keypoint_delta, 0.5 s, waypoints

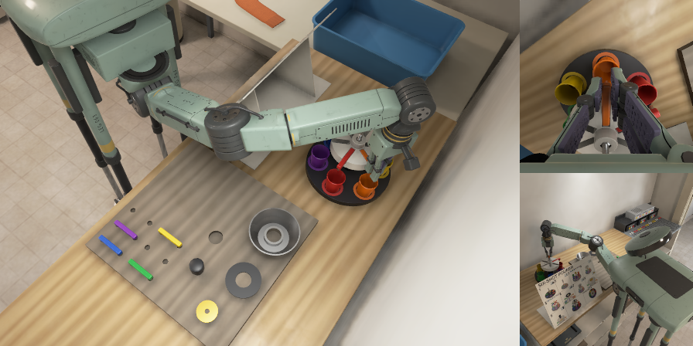R 316 813 520, 0 100 0, -92 0 -39, 11. Base. Camera 1826, 3 85 53, 100 -4 0

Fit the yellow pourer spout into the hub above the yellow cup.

R500499500512500505488500495 B500500500
